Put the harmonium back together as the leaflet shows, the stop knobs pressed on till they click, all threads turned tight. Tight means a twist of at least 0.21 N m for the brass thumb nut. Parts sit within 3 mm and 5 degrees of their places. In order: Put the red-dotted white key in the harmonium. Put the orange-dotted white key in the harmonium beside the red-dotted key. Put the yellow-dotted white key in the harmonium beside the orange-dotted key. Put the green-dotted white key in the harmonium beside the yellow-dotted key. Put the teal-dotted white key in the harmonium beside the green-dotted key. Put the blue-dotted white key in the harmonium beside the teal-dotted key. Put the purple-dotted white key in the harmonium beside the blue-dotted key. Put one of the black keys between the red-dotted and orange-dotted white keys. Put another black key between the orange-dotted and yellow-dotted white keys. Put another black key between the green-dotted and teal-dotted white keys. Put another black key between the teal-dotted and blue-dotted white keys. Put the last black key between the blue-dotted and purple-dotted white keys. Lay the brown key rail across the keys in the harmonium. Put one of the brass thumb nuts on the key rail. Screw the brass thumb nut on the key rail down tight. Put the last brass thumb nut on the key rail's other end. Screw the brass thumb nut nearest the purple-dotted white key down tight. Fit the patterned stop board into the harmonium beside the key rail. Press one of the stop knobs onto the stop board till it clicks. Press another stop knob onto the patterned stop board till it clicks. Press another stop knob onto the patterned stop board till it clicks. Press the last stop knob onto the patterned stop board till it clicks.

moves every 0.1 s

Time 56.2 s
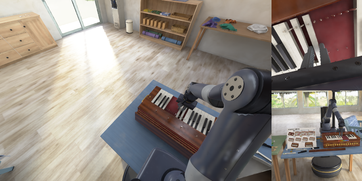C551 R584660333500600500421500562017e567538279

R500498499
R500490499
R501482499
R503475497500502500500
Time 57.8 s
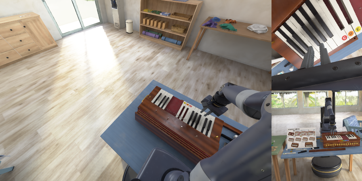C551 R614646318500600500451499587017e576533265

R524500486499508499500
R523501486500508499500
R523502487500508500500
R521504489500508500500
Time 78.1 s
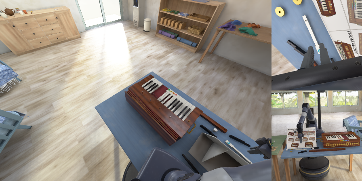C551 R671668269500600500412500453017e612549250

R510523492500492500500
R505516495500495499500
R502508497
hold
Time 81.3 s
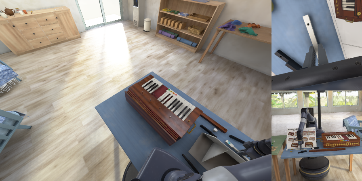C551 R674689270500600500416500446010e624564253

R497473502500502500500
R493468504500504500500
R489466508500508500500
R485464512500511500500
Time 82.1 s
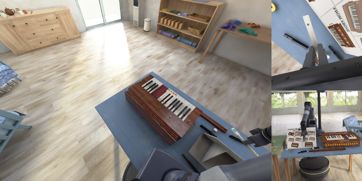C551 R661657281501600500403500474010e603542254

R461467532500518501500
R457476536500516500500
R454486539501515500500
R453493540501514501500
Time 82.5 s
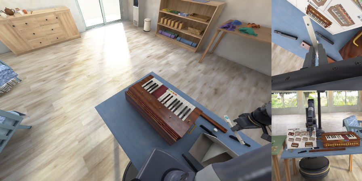C551 R643646296501600500400501499010e589535257

R453497541501514501500
R453500541500514500500
R452500541500513500500
R452500541501513501500
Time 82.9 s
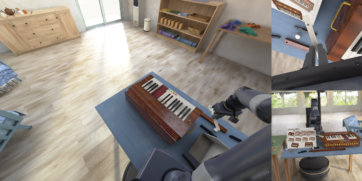C551 R623645314501600499402501520010e580534263

R453500540501513501500
R453500540501513500500
R452500541501513500500
R454500540501513501500
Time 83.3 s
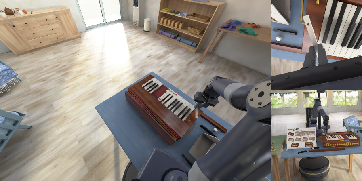C551 R602645331501600500408501539010e572535271

R454500540500513501500
R453500540500513500500
R456500537501512500500
R460499534501511501500
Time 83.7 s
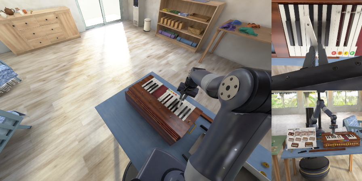C551 R582646348501600499417501556010e565539281

R468499527501509501500
R476500521501507500500
R479500518501506500500
R481499516500506501500
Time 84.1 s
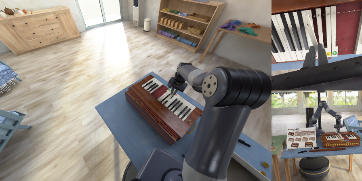C551 R570646359501600500424501565010e560543287

R481499515500506501500
R482500515501505500500
R482500515501505500500
R482501515500506500500
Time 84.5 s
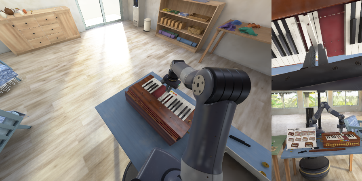C551 R562646366500600500430500571010e556547292

R483505514500506500500
R485509511500505500500
R492513506501503500500
R498515502
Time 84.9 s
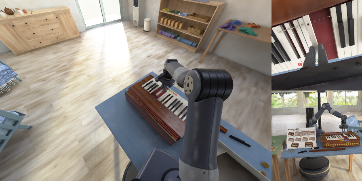C551 R556650371501600500435501576010e554551296

R500510499
hold
hold
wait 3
R501499498
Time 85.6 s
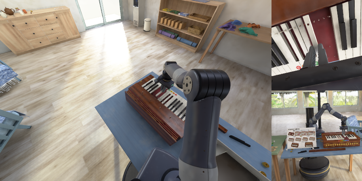C551 R556653371501600500435500576010e554552297

hold
hold
hold
R500500499
R500502499
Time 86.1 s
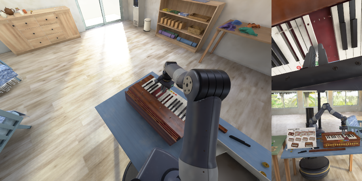C551 R556653371501600500435500576010e554552297

R500504499499501500500
R500505499
R500505499
R501504498
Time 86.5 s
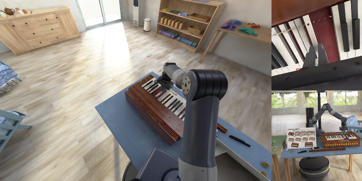C551 R556656371501600499436501577010e554554298

R501504499
R500504499
R500504499
R500504499
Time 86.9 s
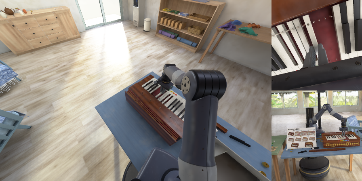C551 R556658371501600499436501577010e554554299

R500505499
R500505499
R500504498
R501504499
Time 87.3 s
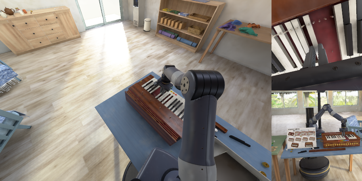C551 R556660371501600499436501577010e554555300

R501504499
R500503499
R500499499
hold
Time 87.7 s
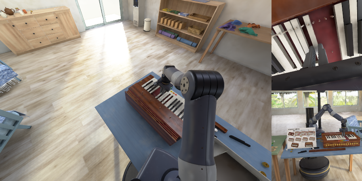C551 R556660371501600499436501577010e554556300

hold
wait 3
R500499498500500500510
R500499498500500500505
hold
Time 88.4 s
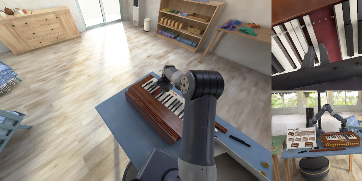C551 R556660371500600499436501577019e554556300

R501499499
R501496499
R500488499
R500480499
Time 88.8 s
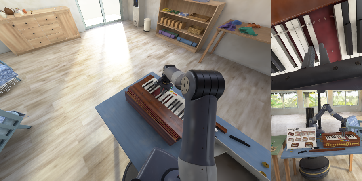C551 R556658371501600499436501577015e554555299

R500476498
R501475498
R501477499
R500485499
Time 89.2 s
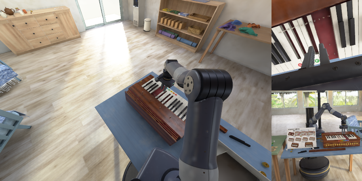C551 R556649371501600499436501577015e554551296

R500493499
hold
hold
hold
B498506497
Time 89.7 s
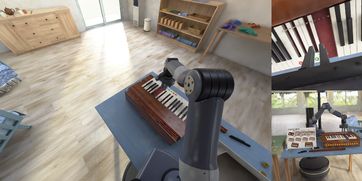C551 R556647371501600499436501577015e554550295

B494517491
B490530484
B487541478
B484550473
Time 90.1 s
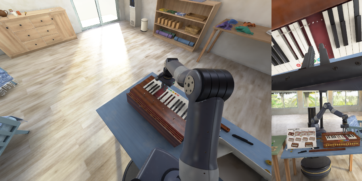C551 R556647371500600499436501577015e553551296

B482557469
B481559468
B482559468
B483555471
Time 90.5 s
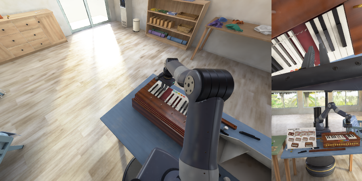C551 R556647371501600499436501577015e554550296

B484549474
B487540478
B491528484
B495515492
